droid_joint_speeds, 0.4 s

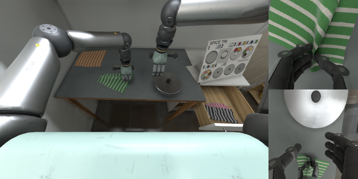R joints 118 26 -116 100 -72 21 -18, 541 -140 941, 1 0 -100, -100 0 -1, 52, tips 0 -36 145, 23 34 147, 0 34 146, -23 34 147. L joints 96 11 -112 76 -72 12 -23, 579 55 805, -3 0 -100, 100 3 -3, 0, tips 0 10 145, 23 -9 147, 0 -8 145, -23 -9 147. Torso joints 661. Base. Head 0 58. Camera 125 -1 1373, 53 0 -85, 0 -100 0

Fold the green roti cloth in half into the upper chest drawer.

[0.00, 0.00, 0.00, 0.00, 0.00, 0.00, 0.00, 0.58, 0.000, 0.000, 0.000, 0.000, 0.000, 0.000, 0.000, 0.000, 0.000, 0.000, 0.000, 0.000, -0.02, -0.15, 0.02, -0.13, -0.02, 0.02, 0.05, 1.00, 0.000, 0.000, 0.000, 0.000, 0.000, 0.000, 0.000, 0.000, 0.000, 0.000, 0.000, 0.000, 0.000, 0.000, 0.000, 0.000, 0.00, 0.00]
